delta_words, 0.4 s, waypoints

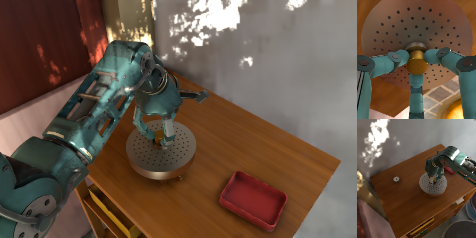R -40 469 451, 0 100 0, -56 0 -83, 24, tips 0 -20 152, 18 11 152, -18 10 152. Camera 583, 0 68 73, 100 0 0

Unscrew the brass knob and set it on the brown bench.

R up 1 near 1 cw 19 open 6t500497500i503502500m497501500
